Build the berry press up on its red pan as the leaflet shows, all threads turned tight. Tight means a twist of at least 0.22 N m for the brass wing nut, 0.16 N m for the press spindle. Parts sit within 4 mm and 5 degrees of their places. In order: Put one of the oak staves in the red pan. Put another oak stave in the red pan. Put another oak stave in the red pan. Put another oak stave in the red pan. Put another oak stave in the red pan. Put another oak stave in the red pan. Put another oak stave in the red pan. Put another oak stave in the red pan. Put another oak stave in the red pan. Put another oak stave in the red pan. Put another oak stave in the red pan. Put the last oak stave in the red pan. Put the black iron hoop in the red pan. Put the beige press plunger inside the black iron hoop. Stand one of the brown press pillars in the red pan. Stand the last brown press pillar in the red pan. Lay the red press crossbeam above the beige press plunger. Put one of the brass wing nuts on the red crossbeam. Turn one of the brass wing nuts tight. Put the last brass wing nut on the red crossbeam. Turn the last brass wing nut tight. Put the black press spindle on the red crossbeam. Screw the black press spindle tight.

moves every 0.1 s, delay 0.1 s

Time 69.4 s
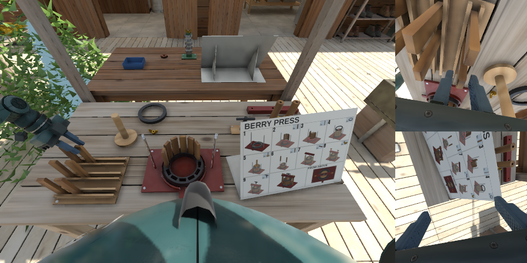C548 R614562311500594535493466594110e633547229 L387628341542591499498502600028e373549271 E500549

hold
hold
hold
hold
L500498500
L500493500e499492501
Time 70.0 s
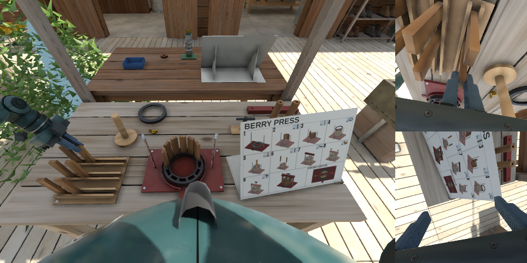C549 R614562311500594535493466594110e633547229 L387628341542591499498502600011e373549271 E500549

L500485500e497491497
L503472500500499500500e495489494
L508463501500497500500
L522464503500492500500
L535474503500487500500
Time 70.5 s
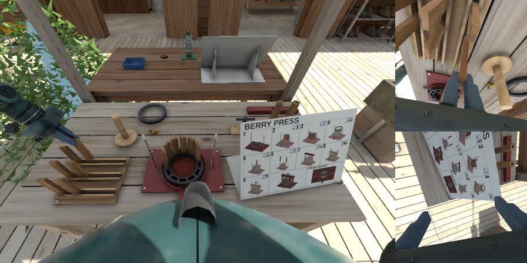C548 R614563311500594535493466594110e633547229 L390616341541591501494501600011e371545269 E500549

L545480505500483500500
L548483505500482500500
L549484505500481499500
L548485504500481499500e501493505
L549485505500481499500
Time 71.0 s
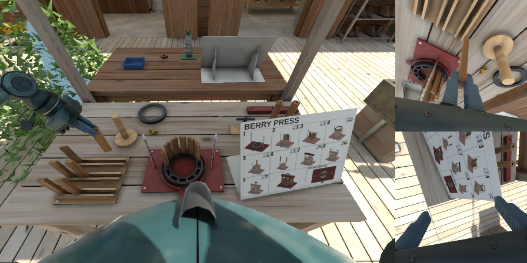C548 R614563311500594534493466594110e633547229 L414606344538591514464501593011e370541265 E500549

L548485505500481500500
L548486504500481500500
L548485504500481499500
L548485505500481499500
L548485505499481499500e519492531
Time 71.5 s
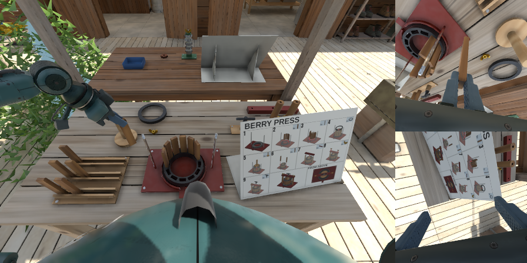C548 R614562311500594535493466594110e633547230 L439597347531591527434500575011e373538273 E500549

L548485504499481500500e522489533
L547485504500481500500e528488535
L547486504500481500500
L546486503500481500500
L547486500500480499500
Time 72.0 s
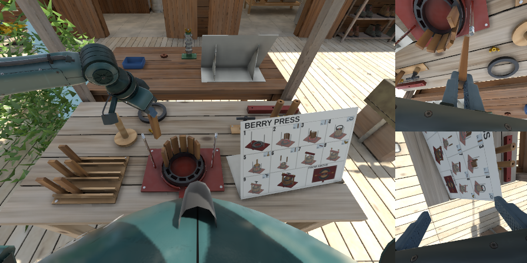C549 R614562311500594534493466594110e633547230 L465589349519591536413499549011e386532291 E500549

L546489496501480499500
L545492490501481500500
L544495485500481500500
L543499480500481500500e548491521
L540504478500483500500
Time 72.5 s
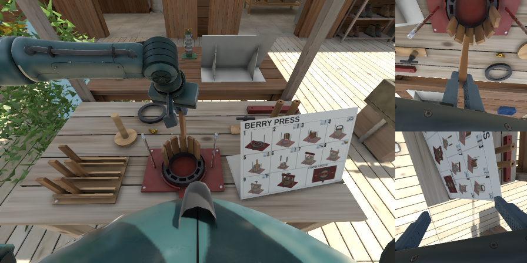C549 R614562311500594534493466594110e633547230 L489584345506591542401499515011e409528307 E500549

L530516482500487500500
L519530489500491499500
L508543495
L502550498e507526503
L500551499e505526501
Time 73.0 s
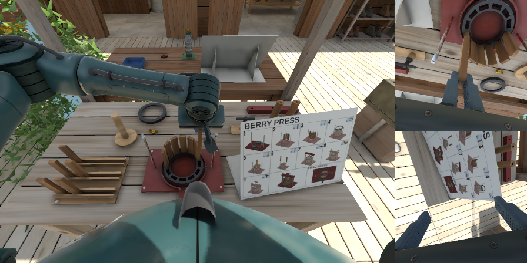C549 R614562311500594534493466594110e633547230 L500599338498591542400499498011e427533313 E500549

L500546499e504525500
L500534500e505518500
L499521500e504510500
L500510500e502505500
Le500504499
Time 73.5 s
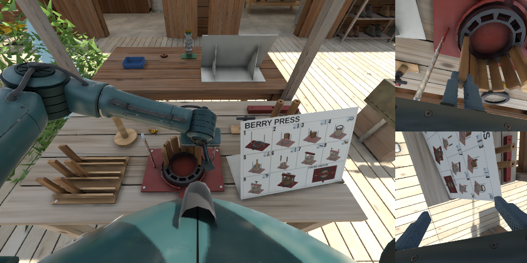C549 R614561311500594535493466594110e633547230 L500617338499590543400499498011e429543313 E500549

L500500500
hold
hold
L500503499500499500500
L500507499
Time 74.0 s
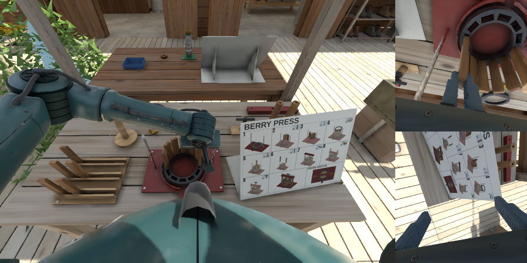C549 R614563311500594535493466594110e633547229 L500619338499590543400500498011e429546313 E500549

L500512499
L500515500
L499517500
L499515500
L500509500
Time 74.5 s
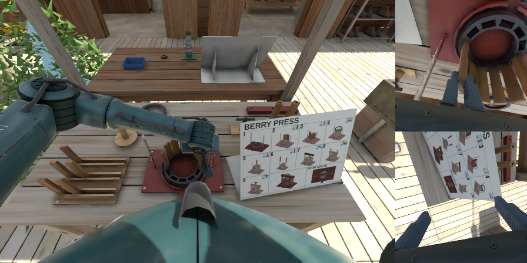C549 R614563311500594535493466594110e633547229 L500626338499591542400500497011e430550313 E500549

hold
hold
hold
L500501500500500500517
hold
hold
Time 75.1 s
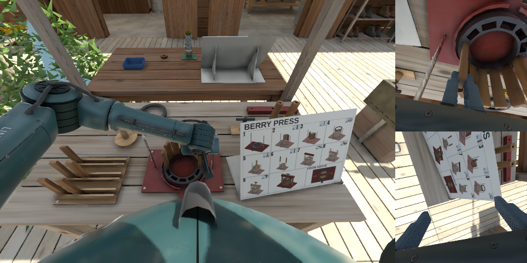C548 R614563311500594535493466594110e633547229 L501627338498590543400500497012e430551313 E500549

hold
hold
hold
L500496501
L500489501e500491502
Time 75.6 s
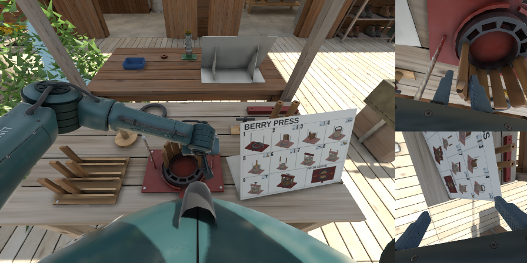C548 R614563311500594535493466594110e633547229 L501627338498590543400500497028e430551313 E500549

L497480499499501500500e495484502
L492471497499503501500
L482473495498507501500
L470486491496512502500
L461496489495516502500
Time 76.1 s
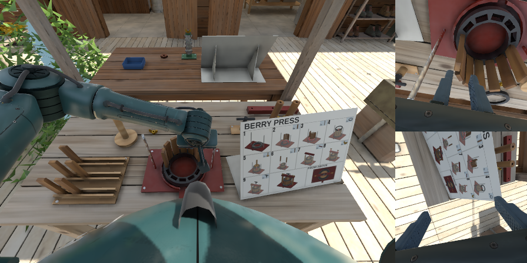C548 R614562311500594535493466594110e633547229 L497616337500591541400499503028e424543313 E500549

L456500487495518502500e451488482
L455502486495519502500e452488478
L455503486495519502500e452491474
Re500499500 L454503486495518502500e455491470
L454503486495518503500
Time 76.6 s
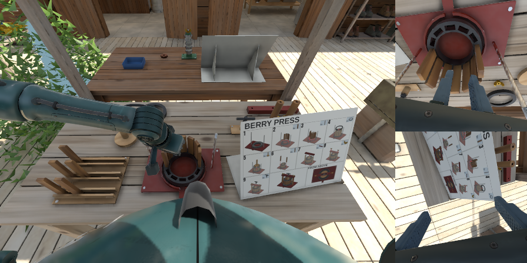C549 R614562311500594535493465594110e633547230 L474615330508595531406497535028e399537302 E500549

L455502486495518503500
L454502487495519503500
L454502488495519503500
L453503490495519503500
L453503494496519504500e478495466
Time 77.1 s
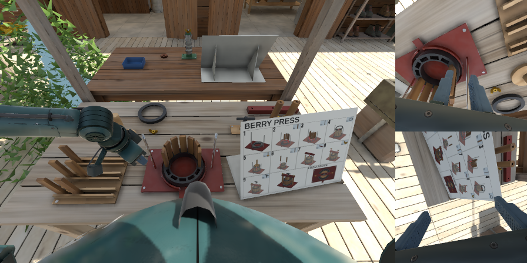C548 R614562311500594535493466594110e633547230 L449617322513597519423497564028e379534283 E500549

L453503497496519504500
L452502499496519505500
L452502501497519505500
L452502504498519505500e491508479
L452502505498519505500
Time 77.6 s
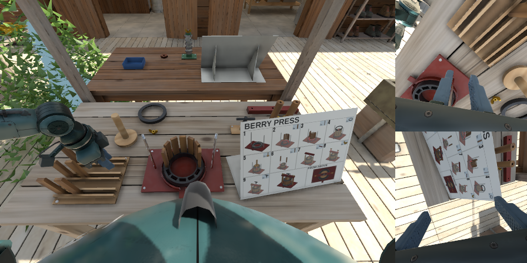C548 R614562311500594535493466594110e633547229 L424618321510599507450499586028e370534266 E500549

L451502505498519506500
L451502506498519506500
L453502506498518505500
L455502505498517505500
L462501504499515504500
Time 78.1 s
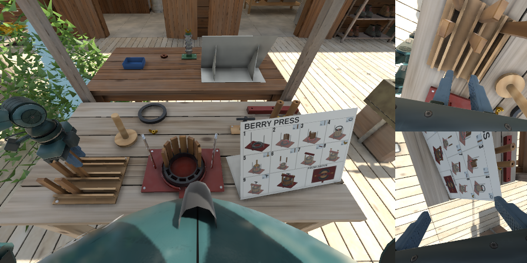C548 R614562311500594535493466594110e633547229 L398619323503600501481500598028e367536259 E500549

L474501503499510503500
L486501502499506502500
hold
L499500501
hold
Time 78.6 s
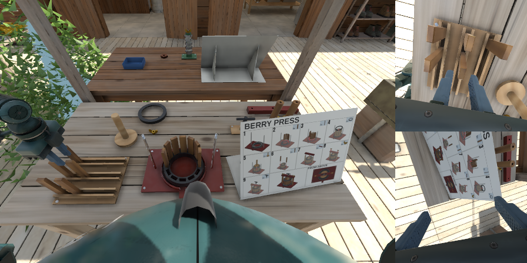C549 R614562311500594535493466594110e633547229 L386619324499600498498502600028e367537258 E500549

hold
L501504500
L501508501501500500500
L500514501
Re500500501 L500516501e502499507
L500515500
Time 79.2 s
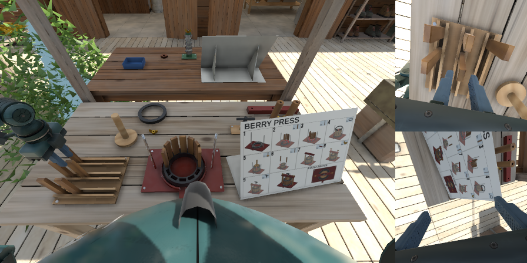C548 R614562311500594535493466594110e633547229 L386623325499600499498501600028e367537259 E500549

L501510501
L500506499
hold
L500500500
L500500501500500500472
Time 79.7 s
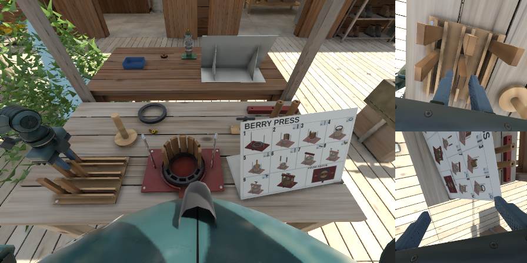C549 R614562311500594535493466594110e633547229 L386627324499600499498501600028e368537261 E500549

hold
L500500500
hold
hold
hold
